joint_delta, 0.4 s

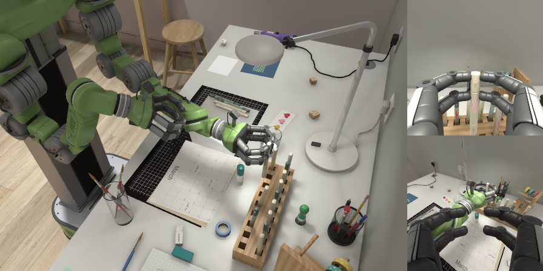R joints 3 -24 90 87 68 -114 112, 546 -97 315, 77 46 -45, 52 -86 1, 27, tips 18 -21 130, 18 21 131, -18 21 131, -18 -21 131. L joints -24 5 81 11 107 19 -25, 781 -37 226, 99 -14 1, -14 -99 5, 9, tips 19 13 129, 18 -12 129, -18 -13 129, -18 13 130. Torso joints 518. Base. Camera 889 -673 973, -30 61 -73, 91 41 -4

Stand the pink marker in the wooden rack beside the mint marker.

R500500500500500500500499i500500501m500499499r500499500 L480582415478444599494491t499490494i501516492m501518488r501483491 B500500500
